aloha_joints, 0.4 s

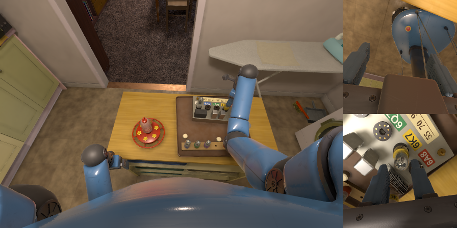R joints 21 26 88 0 -113 110, 546 -395 147, 1 0 -100, 75 -66 1, 35. L joints 8 -28 141 0 -113 -8, 248 241 117, 0 0 -100, 0 -100 0, 94. Torso joints 786. Base. Camera 97 -7 836, 50 -5 -86, -10 -100 0
[0.147, -0.489, 2.453, -0.001, -1.965, -0.148, 1.00, 0.368, 0.446, 1.531, 0.000, -1.965, 1.926, 0.38, 0.786, 0.000, 0.000, 0.000]

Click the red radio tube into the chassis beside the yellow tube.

[0.148, -0.489, 2.453, -0.001, -1.965, -0.148, 1.00, 0.383, 0.238, 1.873, -0.003, -1.982, 1.259, 0.38, 0.786, 0.000, 0.000, 0.000]
